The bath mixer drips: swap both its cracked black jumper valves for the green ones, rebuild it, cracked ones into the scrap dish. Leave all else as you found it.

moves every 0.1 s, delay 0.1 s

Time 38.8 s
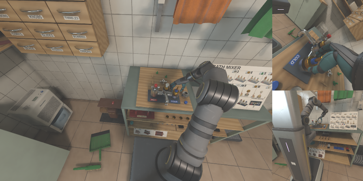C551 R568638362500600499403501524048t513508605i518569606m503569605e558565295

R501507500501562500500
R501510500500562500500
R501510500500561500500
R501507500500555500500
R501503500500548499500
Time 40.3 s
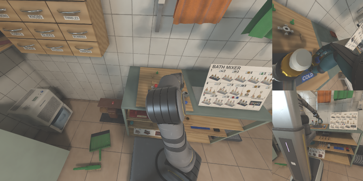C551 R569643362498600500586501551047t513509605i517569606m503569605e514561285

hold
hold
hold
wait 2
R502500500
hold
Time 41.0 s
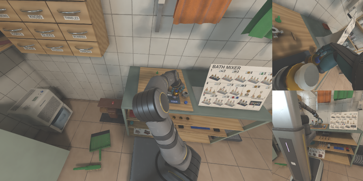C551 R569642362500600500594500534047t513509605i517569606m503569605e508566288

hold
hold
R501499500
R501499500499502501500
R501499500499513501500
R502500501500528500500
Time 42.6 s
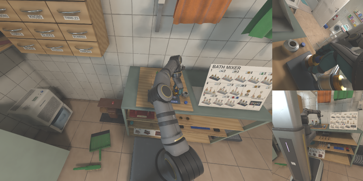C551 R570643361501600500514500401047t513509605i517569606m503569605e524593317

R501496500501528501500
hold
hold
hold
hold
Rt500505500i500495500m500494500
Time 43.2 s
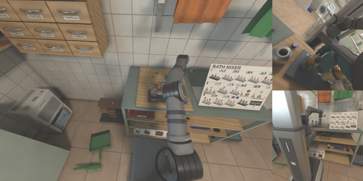C551 R570642361500600500481500402047t513509605i517569606m503569605e539589317

Rt500511500i500490500m500489500
R500500500500499500500t500512500i500488500m500488500
Rt499500500i500494500m500499500
R500500500500499500500t500505499i500496499m500497499
R500500500500497500500t501516496i500491497m501494497
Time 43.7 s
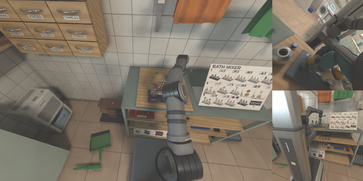C551 R570642361500600500482500402037t513513605i518562606m503563606e538589317

R500500501500487500500t502527493i500484496m501491497
R501499501500474500500t501521495i499488497m500493498
R501499501500458500500t500519496m500493498e477482489
R501499501500445500500t500521495i499487497m500492498
R500499501500438500500t500524494i500485496m501491497
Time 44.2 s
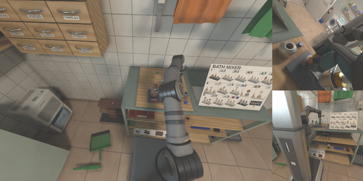C551 R570642361500600500518500402034t514515604i517561605m503562605e534586316

R500499501500435500500t501526492i500483495m501490497
R500499500500435499500
R500499500500435499500
R501499500500435500500
R501499500500435500500
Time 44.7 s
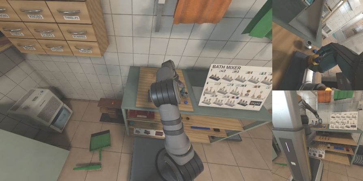C551 R570642362500600500592500461034t514515604i518560605m503562605e522570302

R501499500500435500500
R500499500500436500500
R500499499500436501500
R500499499500438501500t499527492i499485496
R500499499501447501500
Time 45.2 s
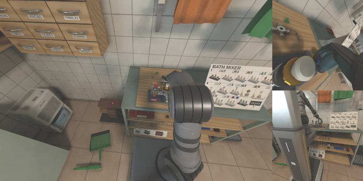C551 R569642362500600499582501557033t515514604i518560605m503561605e529556283

R500499499501458500500
R501499499501466500500
R501499499500469500500
R502499499500469500500
R502499499500469501500
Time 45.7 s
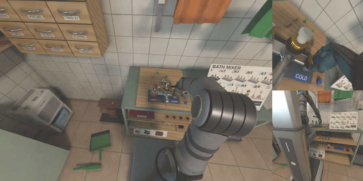C551 R569642362500600499534501594033t514515604i518561605m503562605e541552275

R502499499500468501500
R502499500500467501500
R502499500501459501500
R502499500501448501500
R502499500501439501500
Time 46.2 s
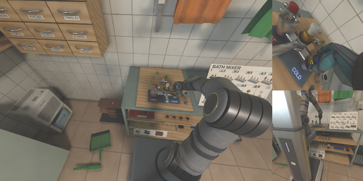C551 R568642362501600499480501598033t514515604i518561605m503562605e549553276

R502499500500436501500
R502499500500436501500t498526493
R502499500500436501500
R502499500500436501500
R502499500500435500500
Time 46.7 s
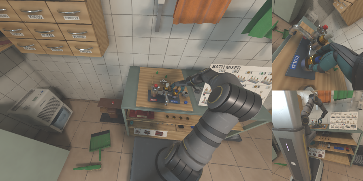C551 R568642361500600500407500537034t514515604i518561605m503562605e563562288

R502499500500435500500
R502499501500435500500
R502499501499436500500
R502499501499437500500
R501499501500443500500
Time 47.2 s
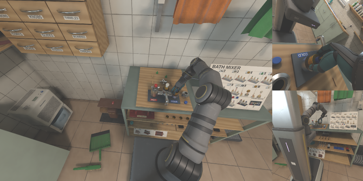C551 R569642361500600500419500442034t514515604i518561605m503562605e567579304

R501499501500452500500
R500499501500469500500
hold
R500499500500495499500
hold
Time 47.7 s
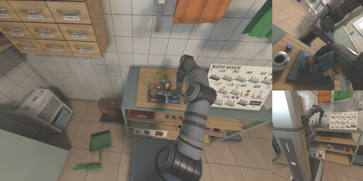C551 R569642361499600500461500408034t513515604i518561605m503562605e562585311

hold
Rt500522494i499486496m501491497
R499498500500503500500t500510499i500494499m500496499
R499496500500514500500t500499500i500501500m500501500
R499494500500527500500t500499500i500501500
R499491500500544500500t500499500i500502500m500502500
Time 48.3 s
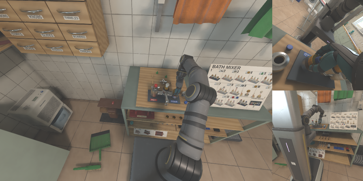C551 R569642361500600500457500410036t513514605i519562605m504563605e562585311

R499489500500555500500t500499500i500501500m500502500
R500490500500562501500t500496500i500504500m500504500
R500492500500564501500t500495500i499506500m500505500e505463465
R500495500500565501500t500497500i499505500m500503500e497460463
R500497501500565500500t500499500
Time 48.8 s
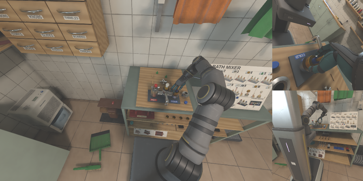C551 R569638361500600500405500469045t513510605i518567606m504568606e567575301

R500500501500565500500
R501503501501565500500t500501500
R501506500501565500500
R501509500500564500500
R501510500500564500500
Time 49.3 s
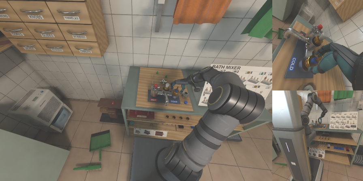C551 R568639362500600500423500564047t513509605i518569605m504569606e559559284

R501510500500562500500
R501506500500553499500
R501503500500542499500
R501500501500534499500
R500500501500532499500
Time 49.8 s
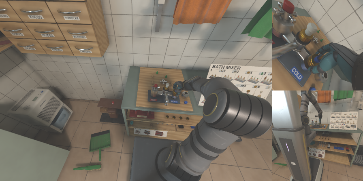C551 R569642362499600499500501600047t513510605i518569605m504569606e548553275

R500499501500531499500
R500499501501531500500
R501499501501530500500
R501500501500531500500
R502500501500539499500
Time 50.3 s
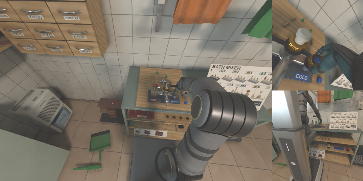C551 R569642362499600500546501589047t513510605i518569605m504569606e540552275

R502500501500551499500
R502499501500560499500
R502499501500564499500e465523537
R501500500500565499500
R500500499499565499500
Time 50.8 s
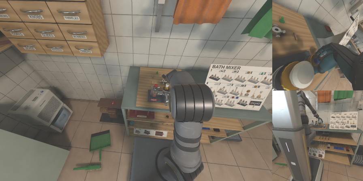C551 R570642362499600500595501532047t513509605i518569605m504569606e528557285

R500501499499565500500
R500502499499565501500
R500503499500565501500
R500502498500564501500
R499502498500564502500
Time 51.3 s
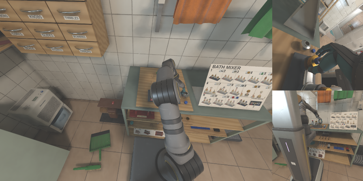C551 R570641362501600501577500437047t513509605i518569605m504569606e523573305

R499502498500564502500
R500502499499558503500
R500501499499549503500
R500501499500533503500
R500501499500518502500
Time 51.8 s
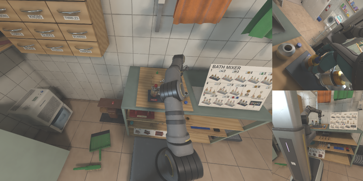C551 R570642361502600500497500400047t513509605i518569605m504569606e536587316

hold
hold
hold
Rt500504500i500496500m500496500
R500500500500499500500t500509500i500491500m500490500
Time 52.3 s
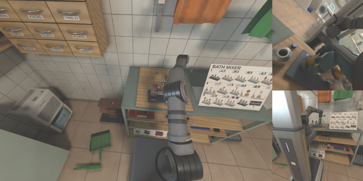C551 R570642361500600500481500402047t513509605i518569605m504569606e539588317

Rt500512500i500488500m500488500
R500500500500499500500t500502500i500499500m500500499
R500500500500499500500t501511498i500496499m500499498
R500500500500497500500t501522494i499490497m500496497
R501499500500487500500t502526493i499486496m500493498
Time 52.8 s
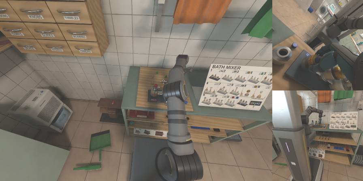C551 R569642361500600500482500402037t513514605i518563606m503563605e539588317

R501499499500474501500m500493498
R501499500500457501500t501527492i500483496m500489498
R500499500500445500500
R500499500500438500500
R501499500500435499500
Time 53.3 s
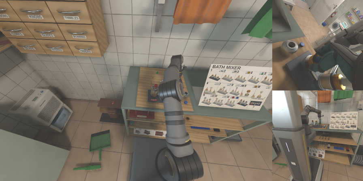C551 R570642361499600500527500404034t514516604i518561605m503562605e532583314

R501499500500435499500
R501499500500435499500
R501499500500435500500
R501499500500435500500
R500499500500435500500t500529491m501492497
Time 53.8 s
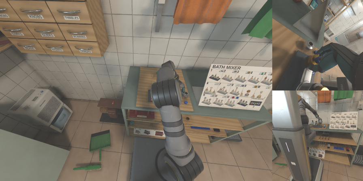C551 R570642362500600500595500470033t514514605i518560605m503561605e522566298

R500499499500435500500
R500499499500435500500
R500500499500437500500
R501499499500447500500
R501499499501458500500
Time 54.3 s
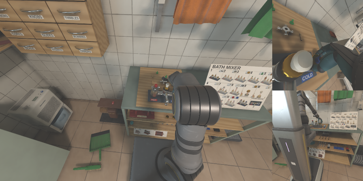C551 R569642362499600499577501564033t514515605i518561605m503562605e532554280

R502499499501466500500
R502499499501469500500
R502499499500469500500
R502499500500468500500
R502499500500468500500t499527491m501490497
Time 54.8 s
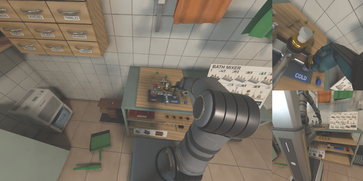C551 R569642362500600499530501595034t514516604i518561605m503562605e543552275

R502499500501467501500
R502499500501459501500
R502499500501448501500
R502499501501439501500
R502499501501436501500
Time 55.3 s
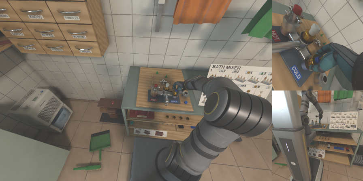C551 R568642362500600499471501596034t513516604i518561605m504562605e551554277

R502499500501435501500
R502499500500435500500
R502499500500435500500
R502499501500435500500
R502499501500436501500
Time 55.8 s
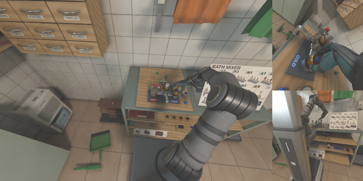C551 R568642361500600500404500528034t513515604i518561605m504562605e564565292

R501499501500436500500
R501499501500436500500
R501499501500436500500
R501499501500443500500
R500499501500452500500t502527492
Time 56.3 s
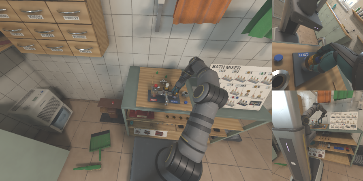C551 R569642361500600500424500434034t512516604i519561605m504563605e565581307

R500499500500468500500
hold
hold
hold
R499498500t502524494i499486496m500491498
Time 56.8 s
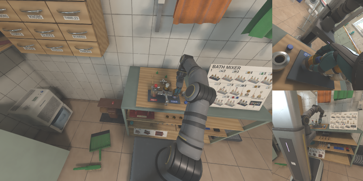C551 R570642361500600500461500408034t512516604i518561605m504562605e561585311

R499497500500502500500t501510498i499494499m500496499
R499496500500513500500t500499500i500501500m500501500
R499494500500527500500i500501500
R499491500500544500500t500499500i500501500m500502500
R500489499500555500500t500499500i500502500m500502500
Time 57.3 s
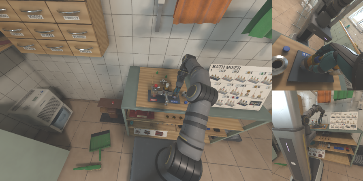C551 R569641361500600500443500418038t512513604i519563606m504564605e562584310

R500490499500562500500t500496500i500504500m500504500
R500491500500564500500t500495500i499507500m500505500
R500495501500565501500t501497500i499505500m500503500
R500497501500565501500i499502500e489461461
R500501500500565501500m499500500
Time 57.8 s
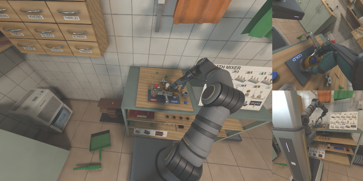C551 R569637361500600500400500498048t512509604i518570606m504569605e567571297

R500503500501565500500
R501506501501565500500t500501500
R501508501500564500500
R501510501500564500500
R501510500500562499500
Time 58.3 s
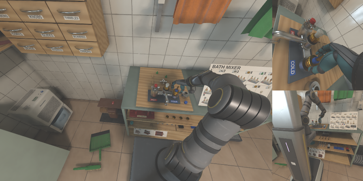C551 R569640362499600499445500583047t513509604i517569606m503569605e557557282

R501506500500553499500
R501502500500542499500
R501500500500535499500
R500500501500532499500
R500500501501531500500
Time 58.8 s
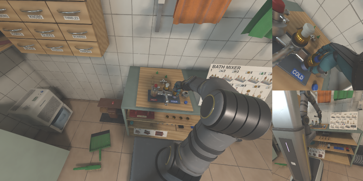C551 R569642362500600499515501599047t513509604i517569606m503569605e546552275

R500500501501530500500
R501499501500531500500
R501499501500531500500
R502499502500539499500
R502500501500551499500e470510522
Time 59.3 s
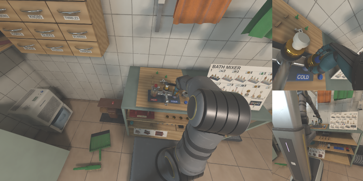C551 R569642362499600500559501581047t513509604i517569606m503569605e538552276

R502499501500560499500
R502499501500564499500
R502499500500565499500
R501501499499565499500
R500501499499565500500
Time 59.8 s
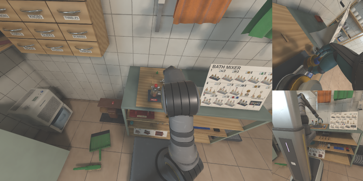C551 R570641362500600501600500502047t513509604i517569606m503569605e526559289

R499502499499565501500
R499502499500565501500
R499503498500564501500
R500502498500564502500
R500502498500564502500
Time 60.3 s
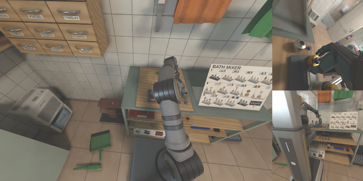C551 R570641362502600501555500417047t513509604i517569606m503569605e525576308

R500502499499558502500
R500502499499549502500
R500501499500533503500
R500500499500517503500
R500500500500506502500
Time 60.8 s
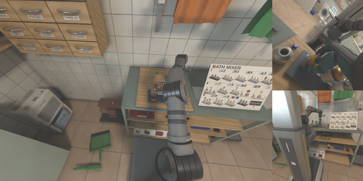C551 R570641361501600500484500401047t513509604i517569606m503569605e538587316

hold
hold
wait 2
Rt500504500i500497500m500496500
Rt500510500i500491500m500490500
R500500500500499500500t500512500i500488500m500488500
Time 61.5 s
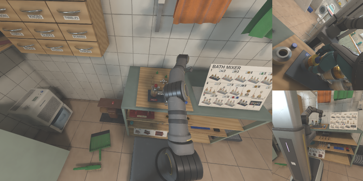C551 R570642361500600500481500402045t513510604i517569606m503568605e540588317

Rt500501500i500499500m500500499
Rt501511498i500496498m501499498
R500500500500497500500t501522495i500490497m501495497
R501500500500487500500t502527493i500485497m500492498
R501499499500473500500t501522494i499488497m500493498
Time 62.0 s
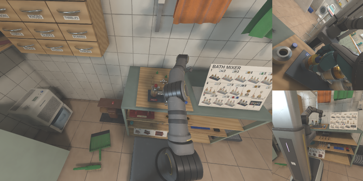C551 R569642361500600500483500401036t513515604i518563605m503564605e540588317

R501499500500457500500t501524493i499486497m500492498
R501499500500445500500i499487497
R501499500500438500500
R501499500500436500500
R501499500500435500500
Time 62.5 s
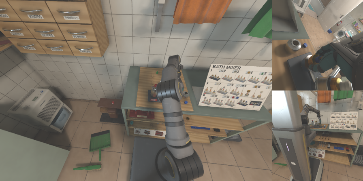C551 R570642362500600500545500411034t513516604i518562605m502563605e529580312

R501499500500435500500
R501499500500435499500
R501499500500435499500
R501499499500435499500
R501499499500435500500
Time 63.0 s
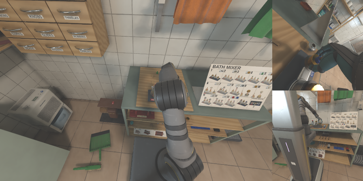C551 R570642362500600500599500490034t514515604i517561605m503562605e523563293

R501499499500435500500
R501500499500437501500
R501499499500446500500
R501499500501458500500t498525493m501494498
R501499500501466500500
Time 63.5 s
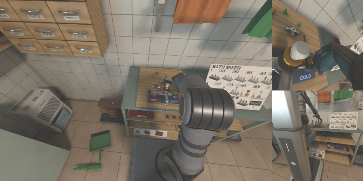C551 R569642362499600499565501576034t515516604i518562605m503562605e536553277

R502499500500469500500
R502499500500469500500
R502499500500468500500
R502499500501467500500
R502499500501466501500
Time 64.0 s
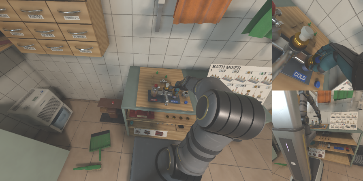C551 R569642362500600499520501598034t514516604i518562605m503563604e544552274

R502499501501458501500e524506509
R502499501501448501500
R502499501501440501500
R502499501501436501500
R502499501501435500500
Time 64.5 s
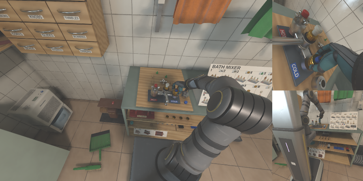C550 R568642362500600499453501588034t513516604i518562605m503563604e555555279

R501499501501435500500
R501499501500435500500
R501499501500435500500
R501499501500435500500
R501499500500436500500
